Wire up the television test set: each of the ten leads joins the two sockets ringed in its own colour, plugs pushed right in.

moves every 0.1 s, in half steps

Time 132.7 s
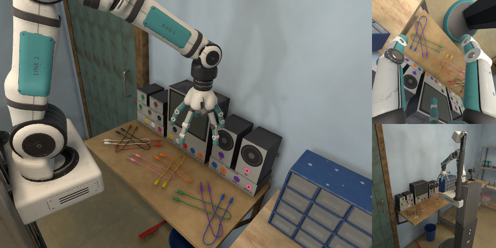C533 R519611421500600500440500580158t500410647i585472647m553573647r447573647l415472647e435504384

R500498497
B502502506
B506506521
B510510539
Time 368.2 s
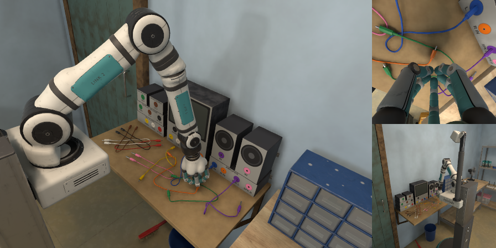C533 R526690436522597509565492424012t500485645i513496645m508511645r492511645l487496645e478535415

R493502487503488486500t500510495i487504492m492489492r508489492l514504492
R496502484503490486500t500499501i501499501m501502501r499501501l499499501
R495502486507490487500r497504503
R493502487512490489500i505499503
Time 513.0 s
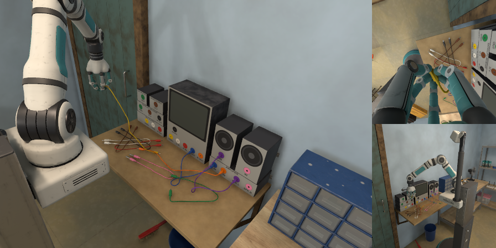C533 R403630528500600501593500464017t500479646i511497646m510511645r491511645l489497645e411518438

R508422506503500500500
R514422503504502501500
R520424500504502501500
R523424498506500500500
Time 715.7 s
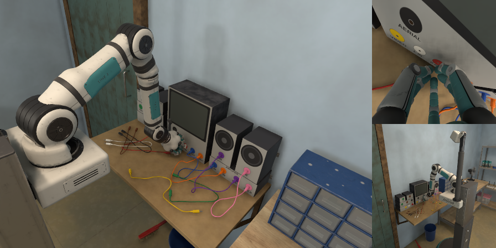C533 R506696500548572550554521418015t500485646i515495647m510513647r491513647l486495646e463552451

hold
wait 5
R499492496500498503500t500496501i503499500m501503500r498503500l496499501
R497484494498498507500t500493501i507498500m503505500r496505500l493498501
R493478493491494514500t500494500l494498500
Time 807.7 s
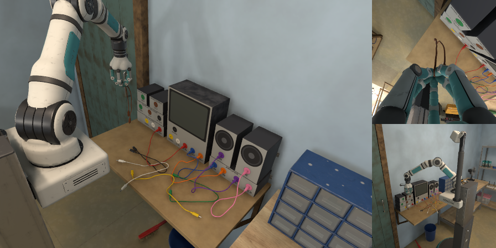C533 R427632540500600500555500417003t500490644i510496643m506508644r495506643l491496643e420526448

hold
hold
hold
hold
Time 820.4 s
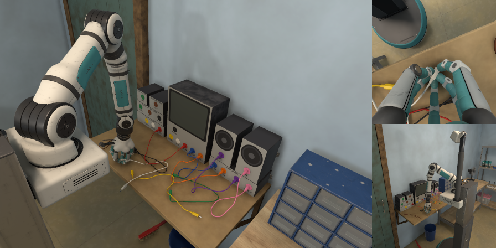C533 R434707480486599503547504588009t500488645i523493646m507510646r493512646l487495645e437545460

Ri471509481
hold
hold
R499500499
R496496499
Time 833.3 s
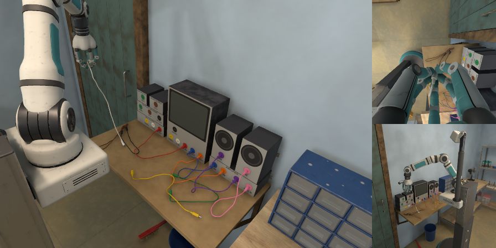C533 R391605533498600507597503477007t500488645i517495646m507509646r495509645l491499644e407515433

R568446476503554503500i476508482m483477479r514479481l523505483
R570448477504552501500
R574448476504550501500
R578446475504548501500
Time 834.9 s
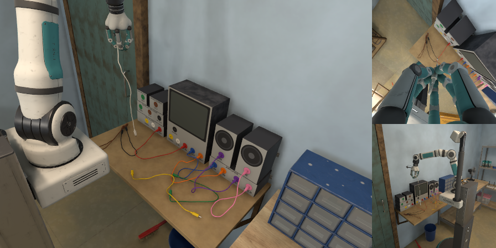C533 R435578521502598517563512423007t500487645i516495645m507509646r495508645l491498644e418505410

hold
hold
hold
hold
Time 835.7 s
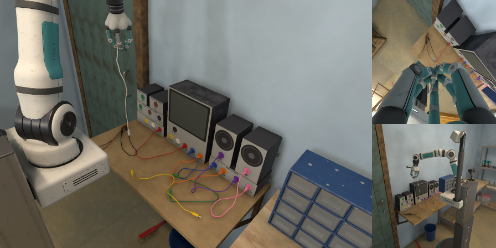C533 R435578521503598517563512423007t500487645i516495645m507509646r495508645l491498644e418505410

hold
hold
hold
hold
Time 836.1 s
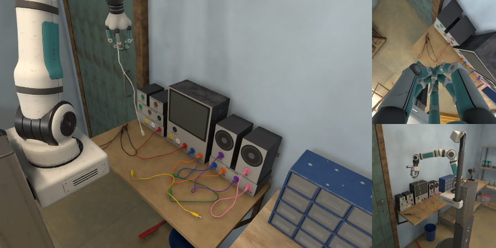C533 R435578521503598517563512423007t500487645i516495645m507509646r495508645l491498644e418505410

hold
hold
hold
hold
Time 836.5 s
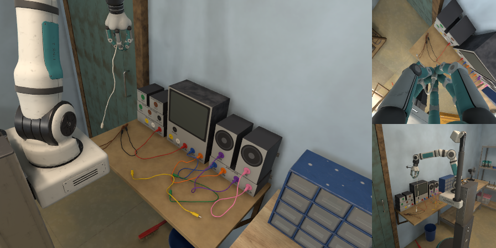C533 R435578521503598517563512423007t500487645i516495645m507509646r495508645l491498644e418505410

hold
hold
hold
hold
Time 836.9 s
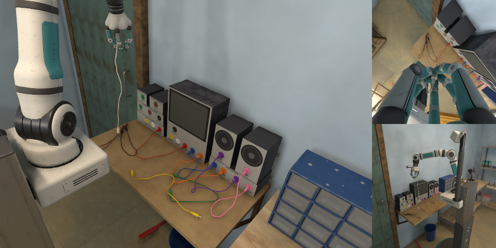C533 R435578521503598517563512423007t500487645i516495645m507509646r495508645l491498644e418505410

hold
hold
hold
hold
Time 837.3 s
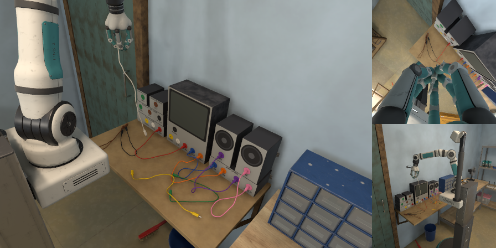C533 R435578521503598517563512423007t500487645i516495645m507509646r495508645l491498644e418505410

hold
hold
hold
hold
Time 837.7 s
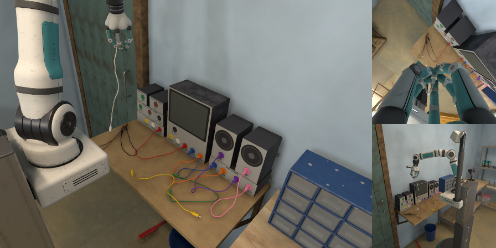C533 R435578521503598517563512423007t500487645i516495645m507509646r495508645l491498644e418505410

hold
hold
hold
hold
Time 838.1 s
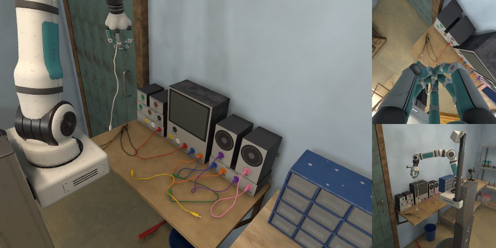C533 R435578521503598517563512423007t500487645i516495645m507509646r495508645l491498644e418505410

hold
hold
hold
hold
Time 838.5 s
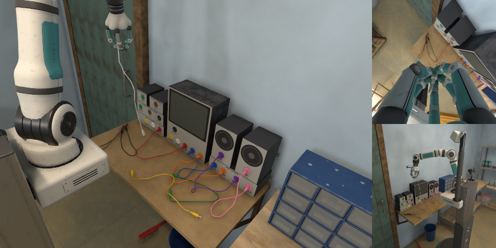C533 R435578521503598517563512423007t500487645i516495645m507509646r495508645l491498644e418505410

hold
hold
hold
hold
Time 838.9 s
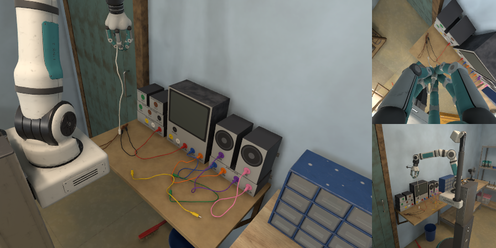C533 R435578521503598517563512423007t500487645i516495645m507509646r495508645l491498644e418505410

hold
hold
hold
hold
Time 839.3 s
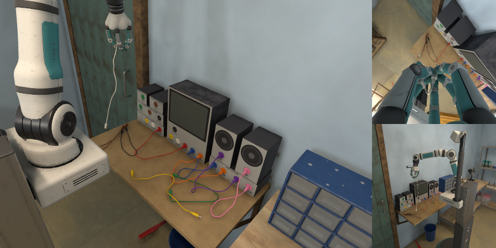C533 R435578521503598517563512423007t500487645i516495645m507509646r495508645l491498644e418505410

hold
hold
hold
hold
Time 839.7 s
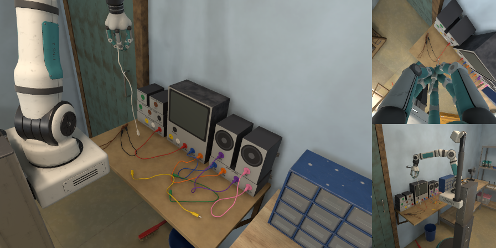C533 R435578521503598517563512423007t500487645i516495645m507509646r495508645l491498644e418505410

hold
hold
hold
hold
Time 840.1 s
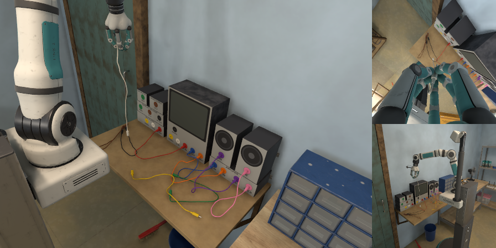C533 R435578521503598517563512423007t500487645i516495645m507509646r495508645l491498644e418505410

hold
hold
hold
hold
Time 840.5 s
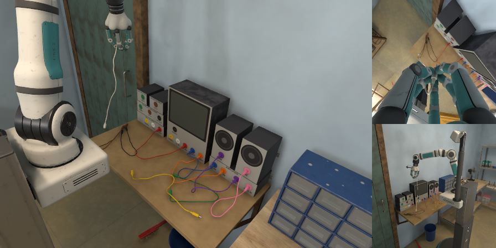C533 R435578521503598517563512423007t500487645i516495645m507509646r495508645l491498644e418505410

hold
hold
hold
hold
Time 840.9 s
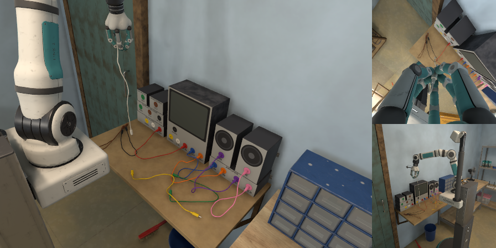C533 R435578521503598517563512423007t500487645i516495645m507509646r495508645l491498644e418505410

hold
hold
hold
hold
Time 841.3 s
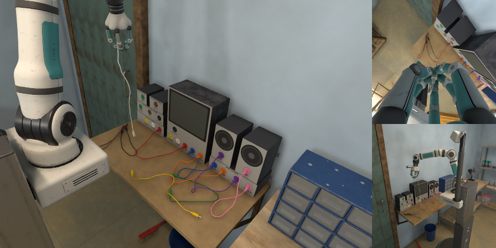C533 R435578521503598517563512423007t500487645i516495645m507509646r495508645l491498644e418505410

hold
hold
hold
hold
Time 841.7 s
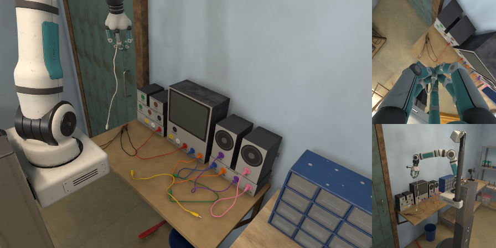C533 R435578521503598517563512423007t500487645i516495645m507509646r495508645l491498644e418505410

hold
hold
hold
hold
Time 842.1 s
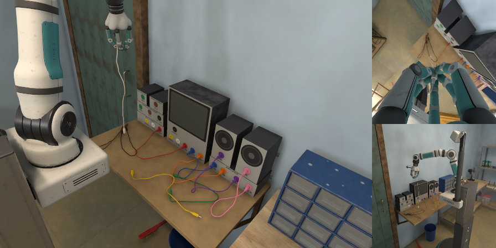C533 R435578521503598517563512423007t500487645i516495645m507509646r495508645l491498644e418505410

hold
hold
hold
hold
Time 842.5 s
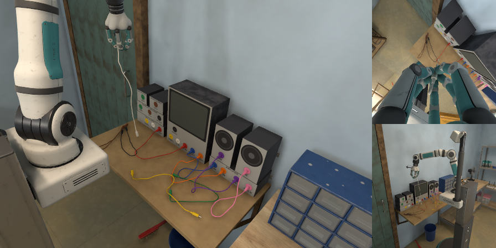C533 R435578521503598517563512423007t500487645i516495645m507509646r495508645l491498644e418505410

hold
hold
hold
hold
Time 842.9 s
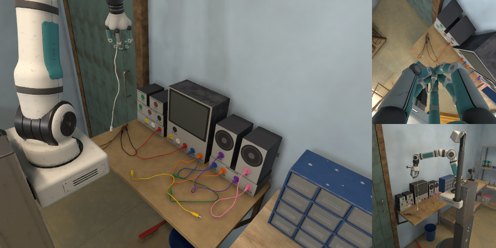C533 R435578521503598517563512423007t500487645i516495645m507509646r495508645l491498644e418505410

hold
hold
hold
hold
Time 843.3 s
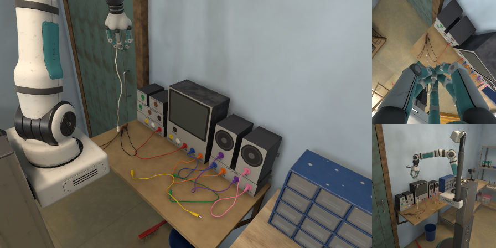C533 R435578521503598517563512423007t500487645i516495645m507509646r495508645l491498644e418505410

hold
hold
hold
hold
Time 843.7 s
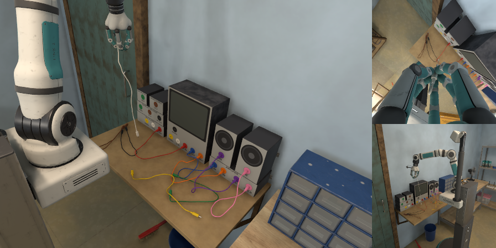C533 R435578521503598517563512423007t500487645i516495645m507509646r495508645l491498644e418505410

hold
hold
hold
hold
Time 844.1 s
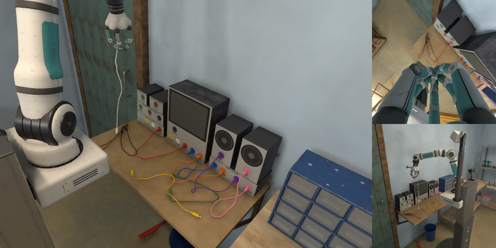C533 R435578521503598517563512423007t500487645i516495645m507509646r495508645l491498644e418505410

hold
hold
hold
R501498499
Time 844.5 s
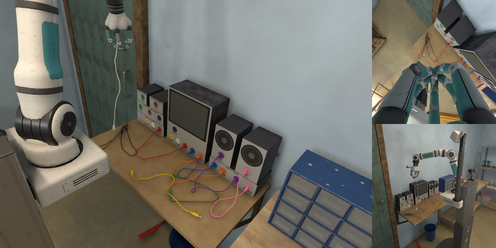C533 R435578522503598517563512423007t500487645i516495645m507509646r495508645l491498644e418505410

R503500503
R510504513
R514510523499500499500
R518514530
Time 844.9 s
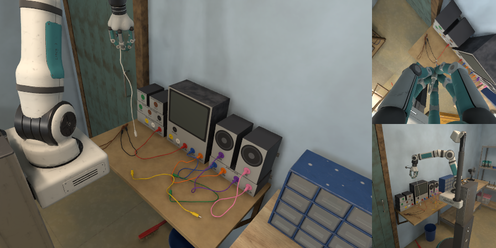C533 R437580526503599516563511423007t500487645i516495645m507509646r495508645l491498644e419506414

R519514534
R522514534
R521514533
R521516533
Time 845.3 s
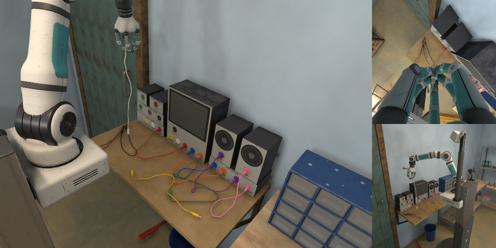C533 R442584534503599516563511423007t500487645i516495645m507509646r495508645l491498644e421510423

R521518533500502500500
R521520533
R519522531500502500500
R518524530
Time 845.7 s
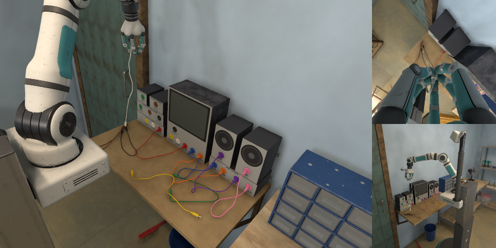C533 R446589543503599515562510422007t500487645i516495645m507509646r495508645l491498644e424515432

R518526527500504500500
R515530524
R514534520500504500500
R510536513499504501500
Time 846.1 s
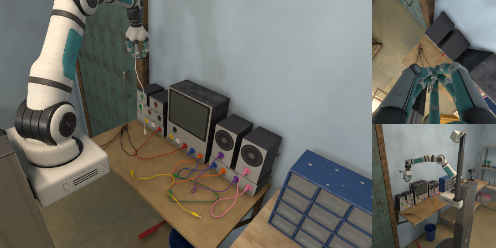C533 R449596549503599514559510420007t500487645i516495645m507509646r495508645l491498644e426520439

R503540503496504501500
R493540490494506503500
R483536477494506503500
R475532466494504503500
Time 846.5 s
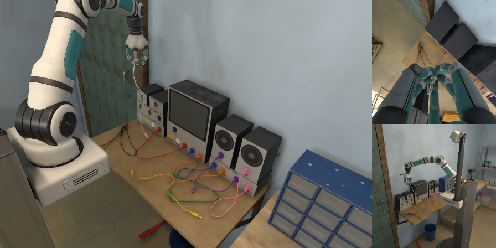C533 R447606546502600510556507418007t500487645i516495645m507509646r495508645l491498644e426522442

R467530457494504503500
R460532447493506501500
R456536440493506501500
R457540438494506503500
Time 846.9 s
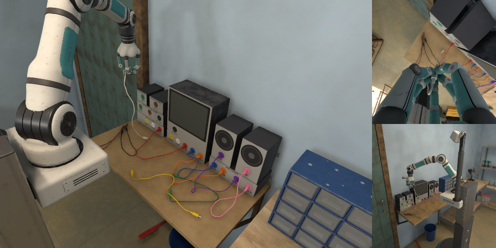C533 R438614535501600505553504415007t500487645i516495645m507509646r495508645l491498644e423518437

R460544438494506503500
R464550440494504500500
R470552440496504501500
R473554440
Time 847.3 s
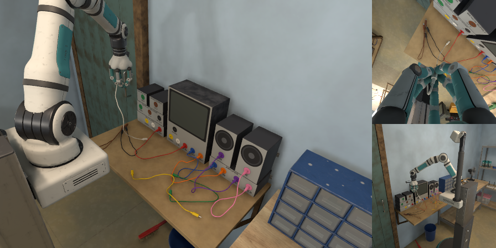C533 R431625522500600501549501413007t500487645i516495645m507509646r495508645l491498644e420514432

R479556440497502500500
R483560442
R486562442500502500500
R490562440
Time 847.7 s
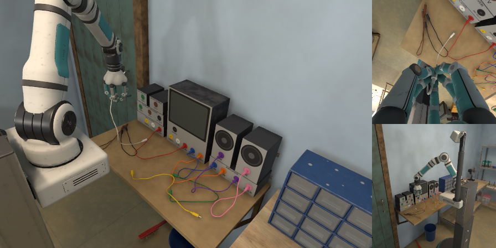C533 R427639509500600501548500412007t500487645i516495645m507509646r495508645l491498644e419513430

R494562442
R495562443
R495560446
R498550455
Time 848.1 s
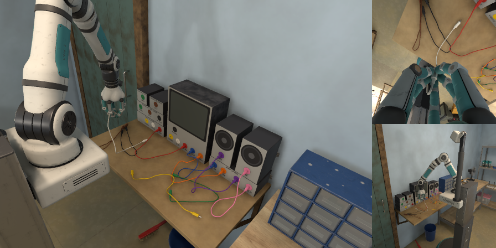C533 R426653498500600500548500412007t500487645i516495645m507509646r495508645l491498644e419513430

R499536465
R500520477
R500510486
hold
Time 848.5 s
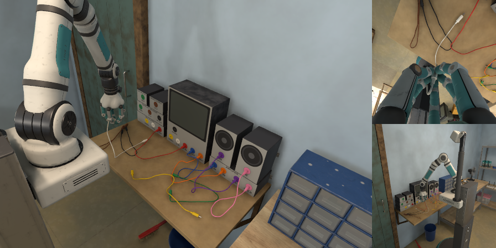C533 R426658494500600500548500412007t500487645i516495645m507509646r495508645l491498644e420514432

hold
hold
R504502496
R509508492
R519522485
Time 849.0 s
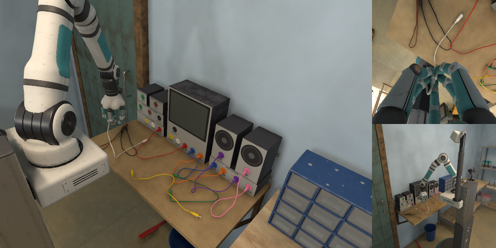C533 R427660493500600501548500412007t500487645i516495645m507509646r495508645l491498644e420514432

R532536478499502501500
R543546473500506500500
R550552471500508500500
R554554473500510500500t500514491i483505489m486482485r510484487l517504488
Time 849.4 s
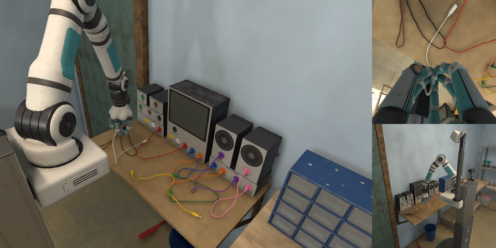C533 R437671488499600500544500410007t500487645i516495645m507509646r495508645l491498644e425519438

R556554474501512499500t500513492i485505490m487483486r509486488l516504489
R558552477501512499500t500514491i484505489m486482485r510484487l517505488
R561550480500512500500t500516490i481506487m485480483r512482485l519505486
R564548483500510500500t500518489i479507485m483478480r513480483l522506484
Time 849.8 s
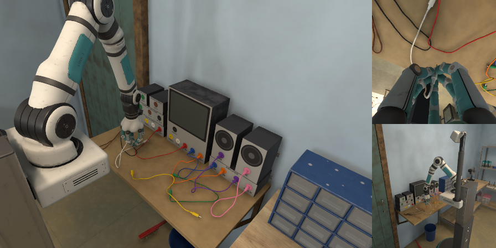C533 R451683484499600500535500407006t500488645i516495644m507509646r495508645l491498644e435526444

R565546484501510499500t500516490i481506487m485480482r512482485l519505486
R567542486501510499500t500518489i479507485m483478480r513481483l521506484
R570540486501508499500t500519488i478507484m483477479r514480481l523507483
R571536487t500516490i481506487m484479482r512482484l520506486
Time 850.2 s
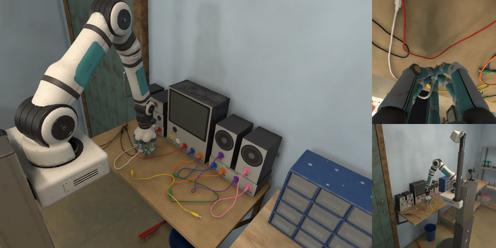C533 R466693481500600501530501404006t500488645i516495644m507509646r496508644l491498644e447534448

R571534487t500518488i479507485m483478480r513481482l521506484
R572530489499500499500i478507485m483477479r513480482l522507483
R571524487t500517489i480506487m484479482r512482484l520506485
R561516488t500513493i485504491m487483487r509486489l515504490
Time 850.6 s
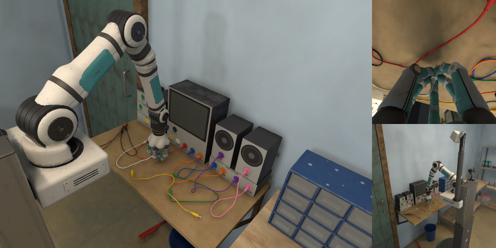C533 R482699479500600500529500404006t500488645i516495644m507509646r495508644l491498644e458542447

R547510488
R528504492t500513492
R513502496
R504508499
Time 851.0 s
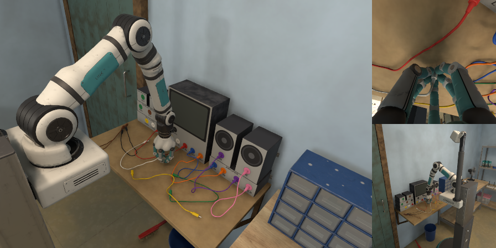C533 R487701478500600500529500404007t500487646i516495644m507509646r495508645l491498644e462544446

R500514497
R500514497
R500510497
R500506497
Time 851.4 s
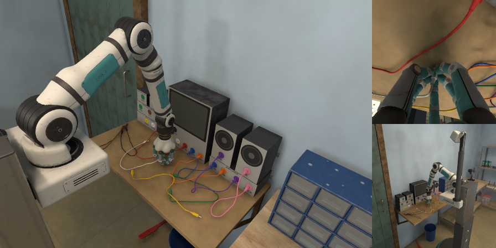C533 R487703478500600500529500404007t500488645i516495644m507509646r495508645l491498644e463546447

Rt500515491i483506489m486481484r511483486l518506487
Rt500517489i480506487m484478481r513481483l521506485
Rt500519488i478507485m483476479r514479481l523507483
R500498497500500500500
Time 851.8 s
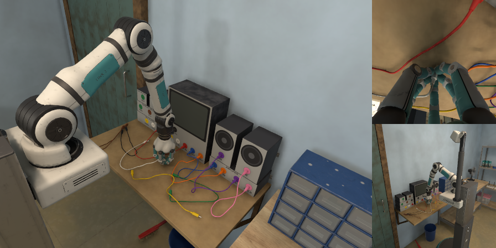C533 R487703478500600500529500404006t500488645i516495644m507509646r495508644l491498644e463547447

hold
R500500497
hold
R500498497
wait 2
Rr514479481l522507483
Rt500518488i479507486m484478480r514481483l520507484
Rt500509495i490503494m492489492r508490493l509504493
